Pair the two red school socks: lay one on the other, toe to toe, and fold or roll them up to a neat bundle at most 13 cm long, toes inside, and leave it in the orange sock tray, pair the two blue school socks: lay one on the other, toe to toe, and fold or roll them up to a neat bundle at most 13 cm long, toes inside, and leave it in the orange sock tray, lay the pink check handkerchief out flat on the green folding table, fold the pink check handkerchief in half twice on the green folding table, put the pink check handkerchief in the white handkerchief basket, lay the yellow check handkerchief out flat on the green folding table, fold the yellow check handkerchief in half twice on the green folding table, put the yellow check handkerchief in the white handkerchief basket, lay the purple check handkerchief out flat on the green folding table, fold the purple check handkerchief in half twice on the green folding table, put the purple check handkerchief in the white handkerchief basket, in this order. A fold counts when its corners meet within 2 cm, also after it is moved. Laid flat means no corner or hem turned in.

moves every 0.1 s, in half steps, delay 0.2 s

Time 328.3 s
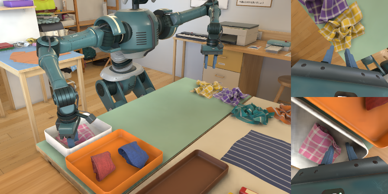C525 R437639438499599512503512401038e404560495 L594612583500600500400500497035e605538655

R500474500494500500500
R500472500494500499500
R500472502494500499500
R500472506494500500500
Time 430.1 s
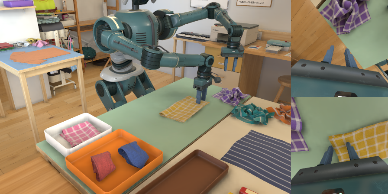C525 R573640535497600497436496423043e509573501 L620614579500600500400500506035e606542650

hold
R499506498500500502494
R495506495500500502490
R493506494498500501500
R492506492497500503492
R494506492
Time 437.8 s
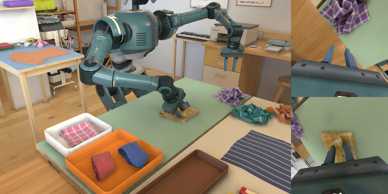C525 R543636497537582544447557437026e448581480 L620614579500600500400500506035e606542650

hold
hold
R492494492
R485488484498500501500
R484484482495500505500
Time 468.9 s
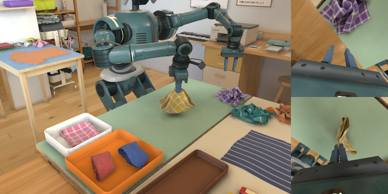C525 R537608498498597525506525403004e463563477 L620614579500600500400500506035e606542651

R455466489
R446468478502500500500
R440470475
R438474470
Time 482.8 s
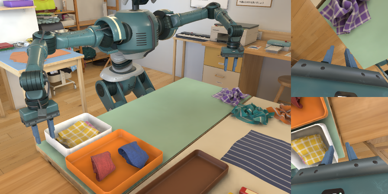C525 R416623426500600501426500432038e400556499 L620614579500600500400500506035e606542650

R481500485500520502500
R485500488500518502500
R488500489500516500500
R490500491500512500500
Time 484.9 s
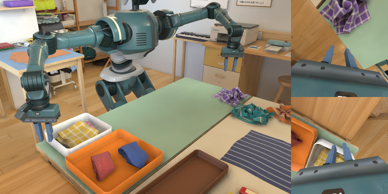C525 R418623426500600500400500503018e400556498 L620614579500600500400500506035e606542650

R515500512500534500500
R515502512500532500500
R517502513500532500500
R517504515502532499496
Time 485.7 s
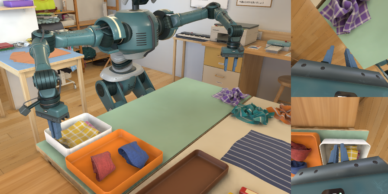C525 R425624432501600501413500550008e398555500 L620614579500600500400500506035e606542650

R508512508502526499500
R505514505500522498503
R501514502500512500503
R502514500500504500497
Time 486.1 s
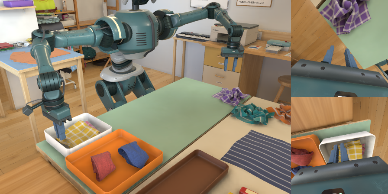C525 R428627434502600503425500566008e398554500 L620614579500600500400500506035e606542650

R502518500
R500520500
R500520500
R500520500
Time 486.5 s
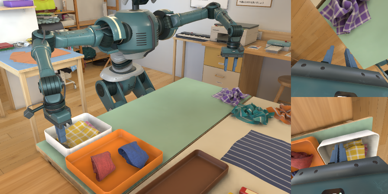C525 R428631435502600502428500569003e398555500 L620614579500600500400500506035e606542650

R500520500
R500518500
R500518500
R500516500
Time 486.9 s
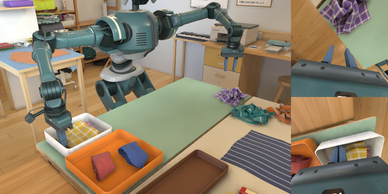C525 R428635435503600503427500569003e399556499 L620614579500600500400500506035e606542650

R500512500
R500510500
hold
hold
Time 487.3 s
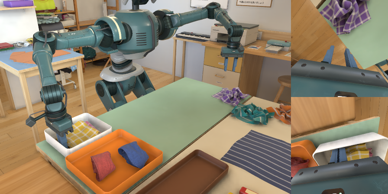C525 R428638435503600503427500569003e400556499 L620614579500600500400500506035e606542650

hold
R502500500
R505500503502500499500
R507498506505500497500
R509498506505500495500
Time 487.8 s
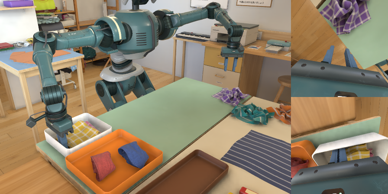C525 R428639435503600503427500569003e400557498 L620614579500600500400500506035e606542650

R509496506503500495500
R507496506503500495500
R505494505505500495500
R503494505505500495500
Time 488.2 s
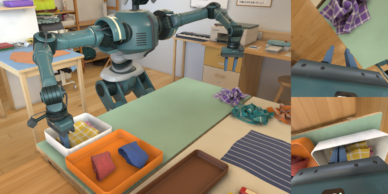C525 R430638436506600506427500569003e400557498 L620614579500600500400500506035e606542650

R503494503505500495500
R505494505505500495500
R507494506505500495500
R505492505505500495500
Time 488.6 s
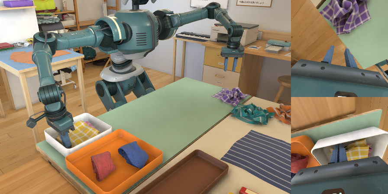C525 R431637437509599509427500569003e400557498 L620614579500600500400500506035e606542650

R503492505505500495500
R503492503
R503494503503500497500
R503496503
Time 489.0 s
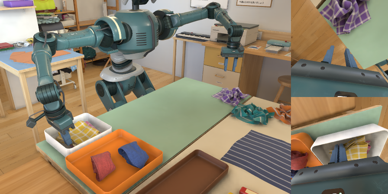C525 R432635438513598514427500569003e400557498 L620614579500600500400500506035e606542650

R501498502502500499500
hold
hold
hold
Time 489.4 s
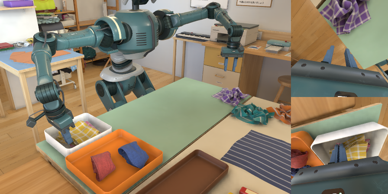C525 R432634439514598515427500569003e400557498 L620614579500600500400500506035e606542650

R500498500500500500505
R500494500500500498509
R500494502502500499500
R500496502502500499508
R500498502
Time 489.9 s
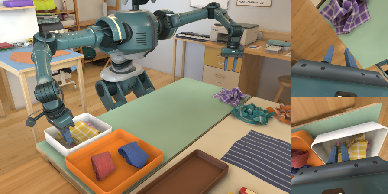C525 R432634439515598516427500569012e400557498 L620614579500600500400500506035e606542650

R497498503500500500508
R497498503
R499498504500500500508
R499500504
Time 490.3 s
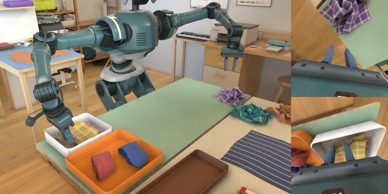C525 R432633439516597517427500569028e400557498 L620614579500600500400500506035e606542650

R497500505500500500506
hold
R497500503
hold
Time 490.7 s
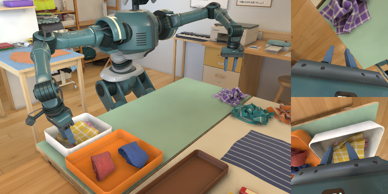C525 R432633440516597517427500569042e399556499 L620614579500600500400500506035e606542650

hold
hold
R499500498498500501500
R495500495497500503500
R491498494495500505500
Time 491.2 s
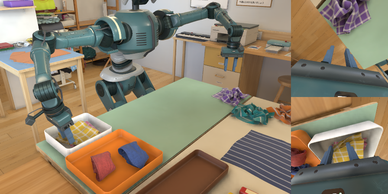C525 R431633441516597517427500569042e399556499 L620614579500600500400500506035e606542650

R492500492494500507500
R490500491492500508500
R490500491492500508495
R487500493492500506500
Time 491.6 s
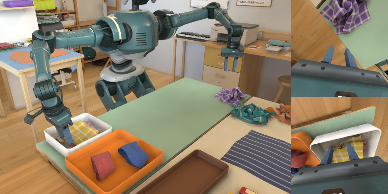C525 R430633440513598513427500569042e399555500 L620614579500600500400500506035e606542650

R485502494492500506494
R482504498492500506500
R484504498494500507494
R487504501494500507500
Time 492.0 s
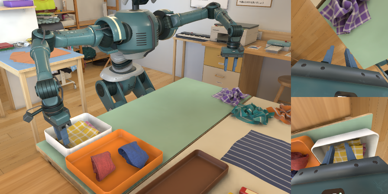C525 R427633438507600507427500569033e398554501 L620614579500600500400500506035e606542650

R489504503497500505492
R488504507498500501500
R490504506498500500493
R492504506
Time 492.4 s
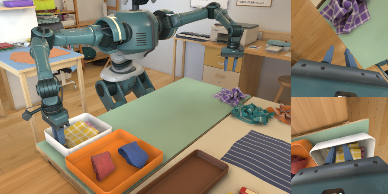C525 R424634438502600503427500569019e397552502 L620614579500600500400500506035e606542650

R492504506500500502496
R492506506
R495506505
R497508503
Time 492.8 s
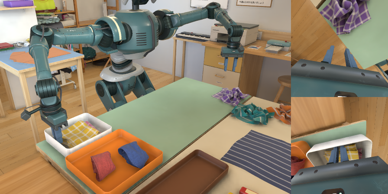C525 R422635439502600502427500569007e396551503 L620614579500600500400500506035e606542650

R500508502
R500510502
R500512502500500500505
R500510500500500500505
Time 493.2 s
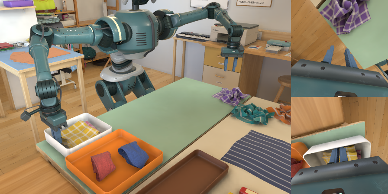C525 R421636440501600502427500569005e396551503 L620614579500600500400500506035e606542650

R500506500500500500497
R498504500
hold
R500500500
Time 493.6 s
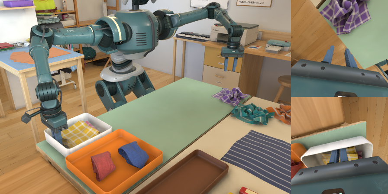C525 R421638440502600502427500569006e396551503 L620614579500600500400500506035e606542650

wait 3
R502500500
R503500503502500499500
R507498506503500495500
R508498508505500495500
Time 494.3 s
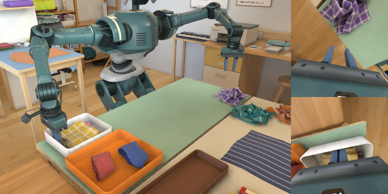C525 R421639440502600502427500569004e396551503 L620614579500600500400500506035e606542650

R506496508505500495500
R507496506506500493500
R505496505508500494500
R504496507508500494500
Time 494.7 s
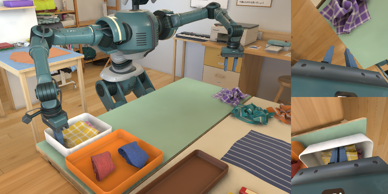C525 R423638442505600505427500569004e396551503 L620614579500600500400500506035e606542650

R507494506506500493500
R505494505506500493500
R505496505508500494497
R505498505507500496500
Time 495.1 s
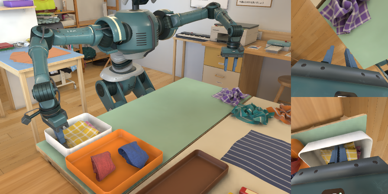C525 R424637443510599510427500569004e396552503 L620614579500600500400500506035e606542650

R507496506505500495500
R505496505505500495506
R503498503505500495500
R503500503503500497500
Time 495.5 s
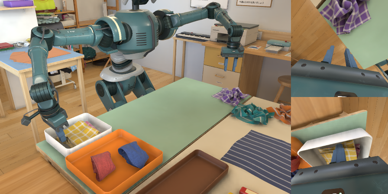C525 R425636444514598515427500568000e397552502 L620614579500600500400500506035e606542650

hold
hold
hold
hold
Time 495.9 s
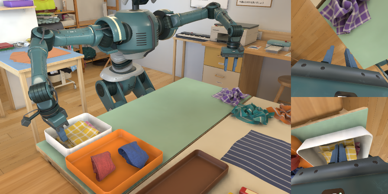C525 R426636445516597517427500569002e397553502 L620614579500600500400500506035e606542650

hold
R497500497498500501500
R495500495495500505500
R494498492492500508500
R492498490491500510500
R490500489489500510500
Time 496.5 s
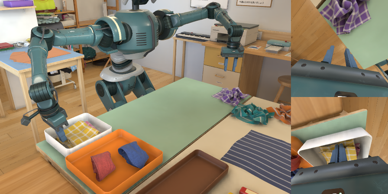C525 R425636444515598516427500569002e397552502 L620614579500600500400500506035e606542650

R490502489490500508500e494500507
R488502489490500508500
R490502489492500508500
R492504492492500508500
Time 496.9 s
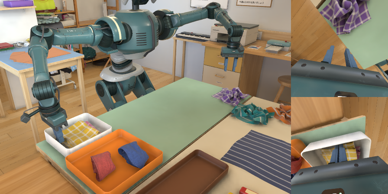C525 R423636442508599507427500569002e396552503 L620614579500600500400500506035e606542650

R495506495492500508500
R496508499
R498508500
R498510500
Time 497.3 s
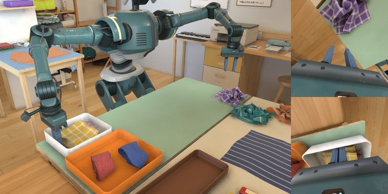C525 R421637440501600501427500569002e396551504 L620614579500600500400500506035e606542650

R500512500
R500512500
R502508500
R503504503
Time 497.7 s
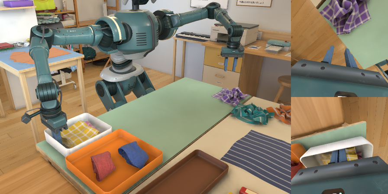C525 R421639440501600501427500569002e396552503 L620614579500600500400500506035e606542650

R507502506502500499500
R506500508505500495500
R508500508505500495500
R506498508505500495500
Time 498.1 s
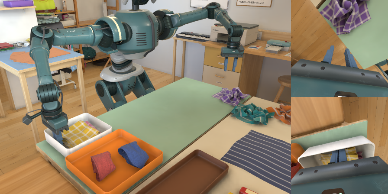C525 R422640441502600503427500569002e396552503 L620614579500600500400500506035e606542650

R507496506505500495500
R505492503505500495500
R503490503505500495500
R503492503503500495500
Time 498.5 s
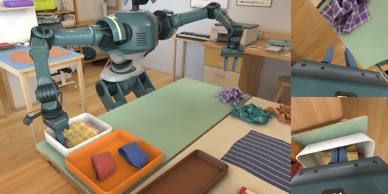C525 R423639442506600507427500569002e396552503 L620614579500600500400500506035e606542650

R503494503505500495500
R503494505505500495500
R503494503505500495500
R503496503505500495500
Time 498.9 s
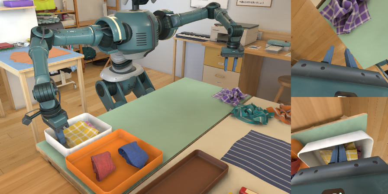C525 R424638443509599510427500569002e396552503 L620614579500600500400500506035e606542650

R503498503505500495500
R503498505505500495500
R503498505505500495500
R505500503505500495500
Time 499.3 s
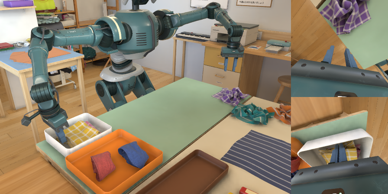C525 R425637444513598514427500569002e397553502 L620614579500600500400500506035e606542650

R505500503505500495500
R501500502503500497500
R501500502503500497500
hold
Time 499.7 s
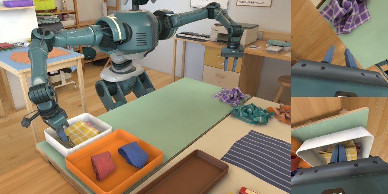C525 R426637445517597518427500569002e397554501 L620614579500600500400500506035e606542650

hold
R501500502
R503500505
R503502505
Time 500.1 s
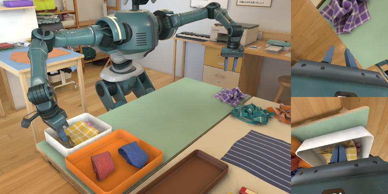C525 R426637445518596519427500569002e397554501 L620614579500600500400500506035e606542650

R501504504
R501506504
R501506502
R502506500
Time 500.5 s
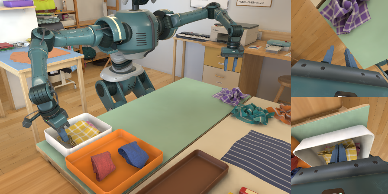C525 R426637446518597519427500569002e397554502 L620614579500600500400500506035e606542650

hold
R502502499
R503502497
R506502493
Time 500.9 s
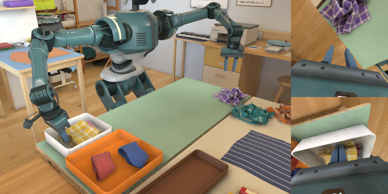C525 R427638446518596519427500569002e397554501 L620614579500600500400500506035e606542650

R508500494
R508500494
R508500494
R506496493
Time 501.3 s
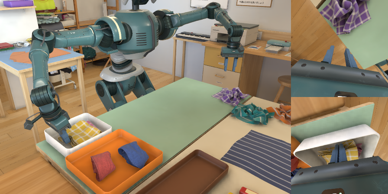C525 R428638445518596519427500569002e398555501 L620614579500600500400500506035e606542650

R503494495
R505492497
R505490497
R503488495
